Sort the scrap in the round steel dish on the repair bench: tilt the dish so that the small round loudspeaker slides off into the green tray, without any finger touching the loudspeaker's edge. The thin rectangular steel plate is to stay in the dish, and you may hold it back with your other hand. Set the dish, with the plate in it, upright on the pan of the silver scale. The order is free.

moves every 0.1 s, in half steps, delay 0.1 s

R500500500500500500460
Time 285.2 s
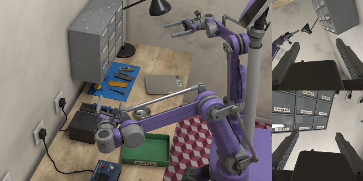C540 R553763691408507462539508408080e626732616 L484763546503507600406466505080e580740515

R497504494503498497460
R490512484507492496460
R481524466517484492460
R471538447526474486460
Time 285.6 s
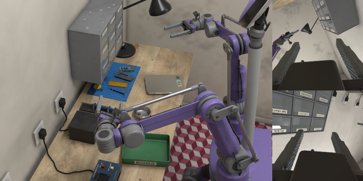C540 R551765688410511458543511410055e626732616 L484763546503507600406466505080e580740515

R466550427530464482473
R461558416536458480500
R462560412536454480500
R466560410536450480500
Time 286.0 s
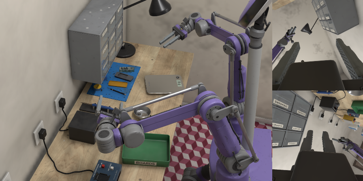C540 R543776671428535440568524431020e626732614 L484763546503507600406466505080e580740515

R471558412536450482500
R475558413534450484500
R478556416534450484500
R479554420534448487500
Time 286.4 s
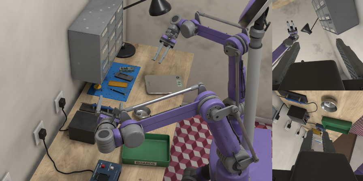C540 R537789652460560431592527470020e625732613 L484763546503507600406466505080e580740515

R483554425534448489500
R484552429536450491500
R484548432534448492500
R484546435533448494500
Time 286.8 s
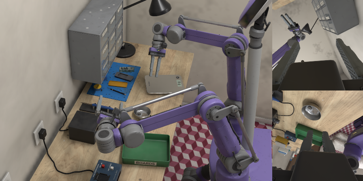C540 R533801635492580441597521515020e623733613 L484763546503507600406466505080e580740515

R484546440534448495500
R483544442535448496500
R481542443535448499500
R480540444535448502500
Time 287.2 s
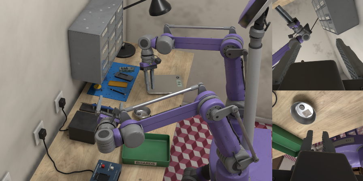C540 R529811621515593466582508557020e619734613 L484763546503507600406466505080e580740515

R477538444535448502500
R474534444535450502500
R473532443535450505500
R473530443535450505500
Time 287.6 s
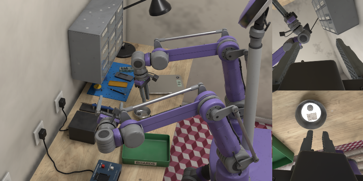C540 R524820609520598500553489584020e614735610 L484763546503507600406466505080e580740515

R476526446535454505500
R480522450534460506500
R484516460527468505500
R491510473517480503500
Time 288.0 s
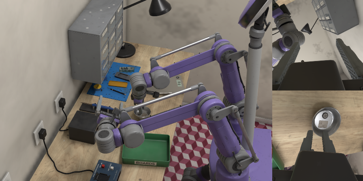C540 R519825597511594531524467591020e609737605 L484763546503507600406466505080e580740515

R496506487507490502500
hold
R500500500500500500500
hold
hold
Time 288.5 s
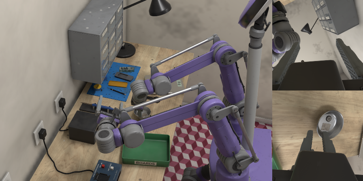C540 R518826594507593537518462591020e607737603 L484763546503507600406466505080e580740515

R500504503
R501514507500498500500
R503530511500496500500
R502544517500496500500
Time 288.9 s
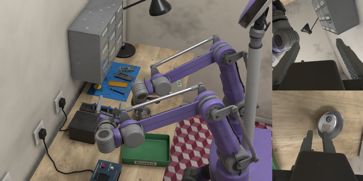C540 R518828595507593537517462591020e607737603 L484763546503507600406466505080e580740515

R502546520
R501538516
R501530510
R503522509
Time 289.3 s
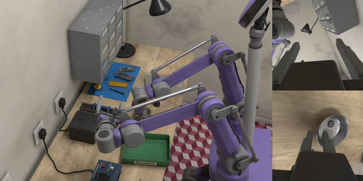C540 R519838599506593537516462591020e605738603 L484763546503507600406466505080e580740515

R503512506
hold
hold
R500500500500500500480
hold
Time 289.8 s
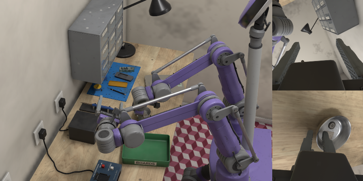C540 R519840600506593537516462591020e604739603 L484763546503507600406466505080e580740515

hold
hold
hold
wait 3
R500492497 L509510495493500504460
